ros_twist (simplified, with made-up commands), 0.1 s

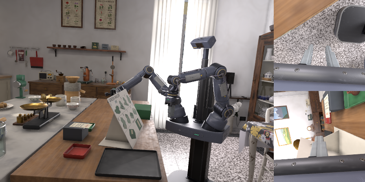R 620 -434 180, 91 35 -21, -19 -7 -98, 0. L 484 -22 140, 0 0 -100, -100 -1 0, 30. Base. Camera 1601 507 463, -80 -58 -15, -59 80 6

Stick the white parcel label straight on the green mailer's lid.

right_twist: {linear: {x: -0.005, y: 0.000, z: 0.003}, angular: {x: 0.00, y: 0.00, z: 0.00}}
right_gripper: {position: 0.000}
left_twist: {linear: {x: -0.004, y: 0.000, z: 0.002}, angular: {x: 0.00, y: 0.00, z: 0.00}}
left_gripper: {position: 0.030}
cmd_vel: {linear: {x: 0.000, y: 0.000}, angular: {z: 0.05}}
